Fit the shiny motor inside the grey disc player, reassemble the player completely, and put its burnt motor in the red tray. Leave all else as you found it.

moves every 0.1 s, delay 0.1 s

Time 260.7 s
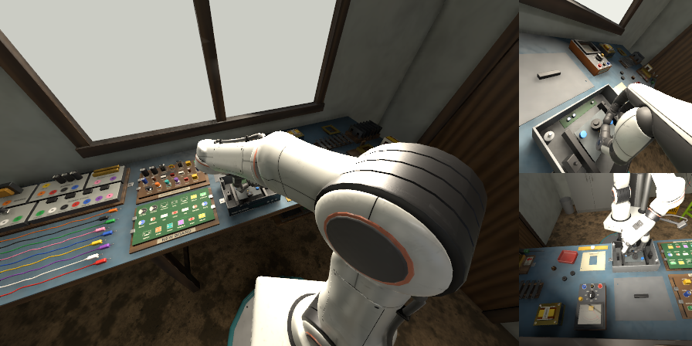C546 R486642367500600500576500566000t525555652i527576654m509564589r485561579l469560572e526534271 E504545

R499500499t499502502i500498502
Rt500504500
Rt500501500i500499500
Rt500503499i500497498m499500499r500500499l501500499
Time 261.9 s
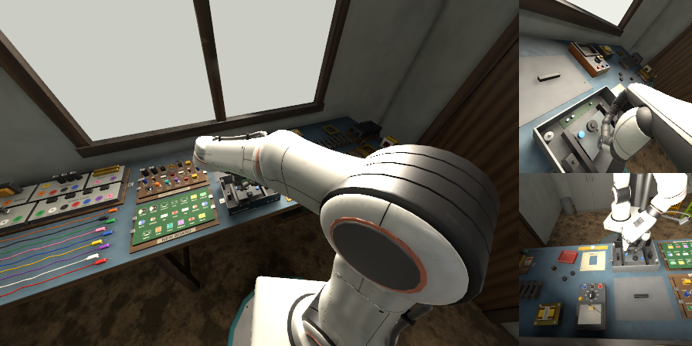C546 R486639367500600500576500566000t525557654i527573656m509562596r487557585l470557578e527534270 E504545

Ri500500499m500501497r499502498l500501498
Rm500501501r500502501l500500501
Rm500500503r500501502
Rt500501500r500500503l501499502
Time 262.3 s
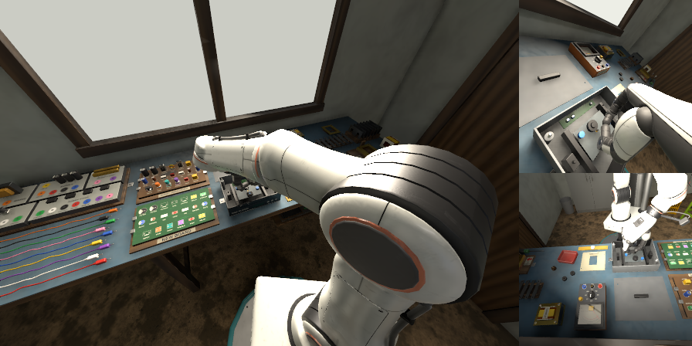C546 R486639367500600500576500566000t524556654i527574656m509563592r486559582l469558575e527534270 E504545

Rm500500502
R502499500
Rm500500501l501500501
hold
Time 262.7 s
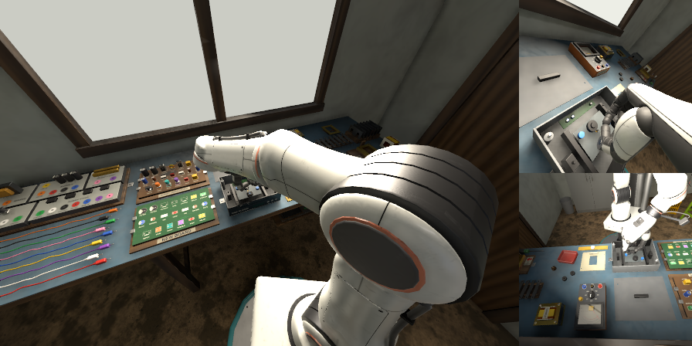C546 R486639367500600500576500566000t524556654i527575656m510562595r486559585l470557577e527534270 E504545

Rt500502500
R501497500500497500500t500499500i500501500m499500502r500500501l501500501
R501494501500493500500t500492501i499509501m499499504r500498504l500500502
R502493503500490500500t500485503i498516501m499500507r500497505l500500504
R502494505501489501500t500486501i498516500m500500508r500498505l500500504
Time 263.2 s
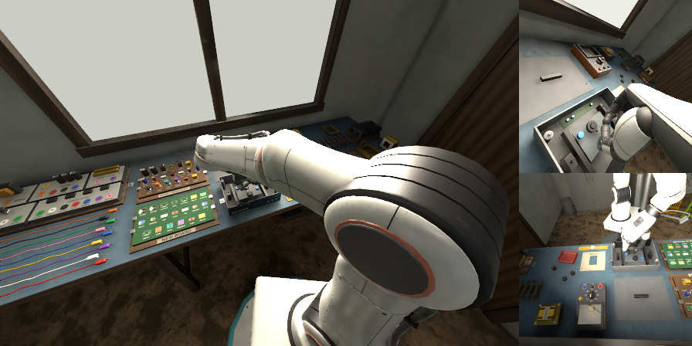C546 R486638367500600500572500569000t524554654i526577656m509562598r486558587l470557579e528534269 E504545

R501497505501491501500t500492500m500500503
R501501503m500500503r500501502l500499502
R501502501500499500500t500500499m500500501r500501502
Rl500499501
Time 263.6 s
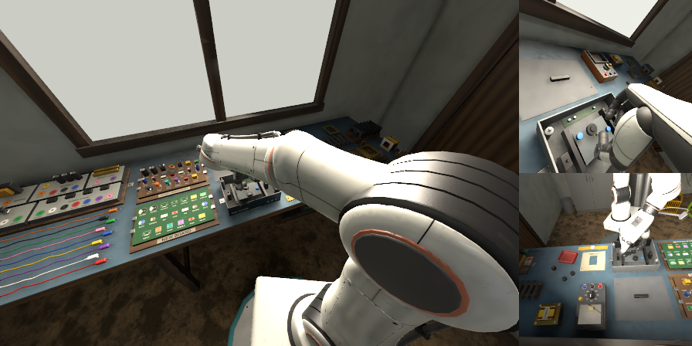C546 R486637369500600500563500578015t524541655i525593656m509561604r486556592l470557583e530533267 E504545

Rl501499501
hold
hold
R496504502
R492508505
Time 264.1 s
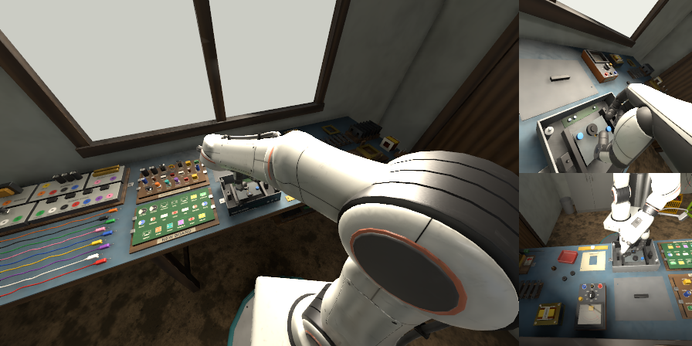C546 R486638369500600500563500578015t524541655i524593656m509561605r486557594l470555584e530533267 E504545

R493510505
R496511503
R498510501
R500508500
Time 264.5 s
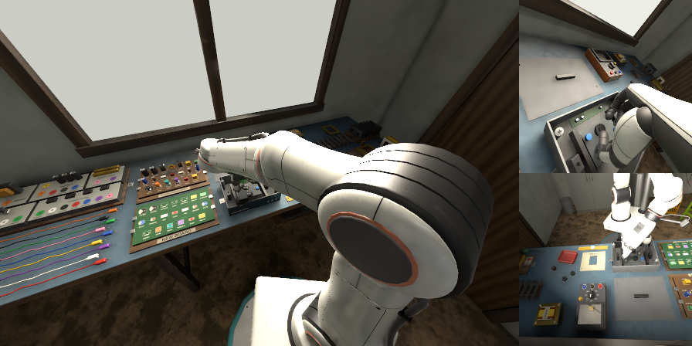C546 R483643371500600500563500578015t524541655i524593656m509561605r486557594l470555584e527534271 E504545

R501506500
R501505500
hold
hold
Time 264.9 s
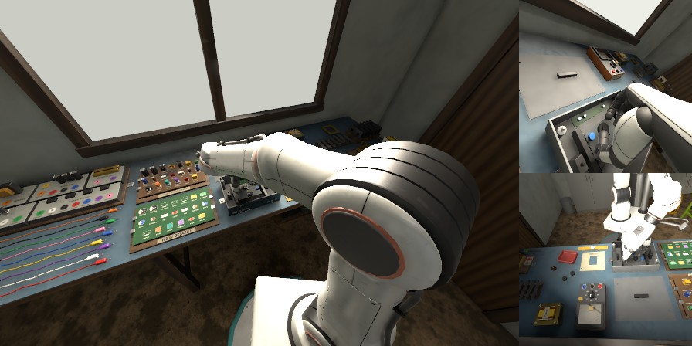C546 R483645372500600500563500578014t524542654i524593656m509561605r486557594l470555584e525535272 E504545

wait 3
Rt501499501
hold
hold
R501501499t500502501i500497500
Rt500503501i500496500
hold
Rt500502500i500496500
